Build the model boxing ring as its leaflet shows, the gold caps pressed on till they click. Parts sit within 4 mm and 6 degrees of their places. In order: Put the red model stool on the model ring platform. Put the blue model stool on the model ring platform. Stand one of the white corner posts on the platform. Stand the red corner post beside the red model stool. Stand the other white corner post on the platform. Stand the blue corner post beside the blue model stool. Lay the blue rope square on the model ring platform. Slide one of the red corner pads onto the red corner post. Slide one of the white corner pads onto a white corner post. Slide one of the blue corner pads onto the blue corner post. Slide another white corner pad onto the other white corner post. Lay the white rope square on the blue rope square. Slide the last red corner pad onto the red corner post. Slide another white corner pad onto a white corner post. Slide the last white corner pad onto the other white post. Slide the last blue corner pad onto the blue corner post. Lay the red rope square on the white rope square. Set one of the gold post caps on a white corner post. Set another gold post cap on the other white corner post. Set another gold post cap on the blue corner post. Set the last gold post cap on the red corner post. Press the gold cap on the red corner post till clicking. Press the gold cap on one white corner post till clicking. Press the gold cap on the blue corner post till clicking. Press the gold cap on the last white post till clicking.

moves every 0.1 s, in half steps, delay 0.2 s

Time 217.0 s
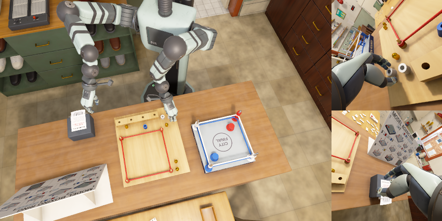C566 R409738359500600500464500407018t512518604i513561605m505536562r492534555e391671441 L499779364500600500448500586033t513483605i520438606m506438605r492466555e505669391

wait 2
L504500499
hold
L502498502
hold
Lt500498500i500503500m500501501
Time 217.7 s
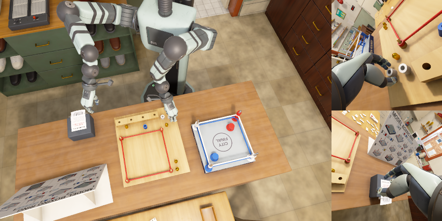C566 R409738359500600500464500407018t512518604i513561605m505536562r492534555e391671441 L500779364500600500448500586033t513483605i520438606m506438605r492466555e505669391

Lt500494500i500506500m500505501
Lt500491500i500510500m500508500
Lt500490500i500506500m500508500
Lt500495500i500507500m500506500
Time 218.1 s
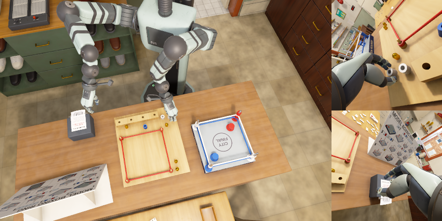C566 R409738359500600500464500407018t512518604i513561605m505536562r492534555e391671441 L499779364500600500448500586027t513480605i520442606m506440606r492466555e505669391

L501498504t500499500i500502500m500505500
Lt500497499i500505499m500501499
L502500502t501492497i499505498m500502498r500500498
Lt501488496i499506498m499503498
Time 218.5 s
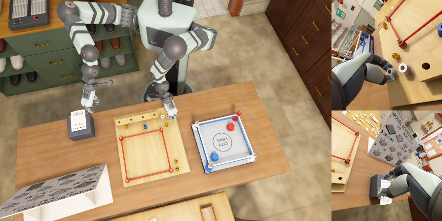C566 R409738359500600500464500407018t512518604i513561605m505536562r492534555e391671441 L499779365500600500448500586016t512476605i520447606m506448606r492466555e505669391

Lr500500497
L502498502t502489497i499508498m500504499
L502488502r500500498
L504476501r500500498
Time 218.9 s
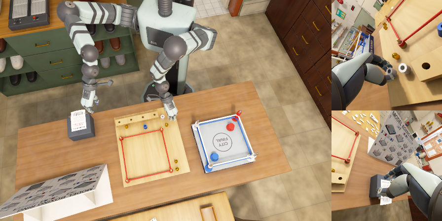C566 R409738359500600500464500407018t512518604i513561605m505536562r492534555e391671441 L499779364500600500448500586014t512474604i520447606m505448605r492466553e505669391

L514456497500496500500r500500498
L525438491500494500500
L537424483500490500500r500500498
L547416479500486500500
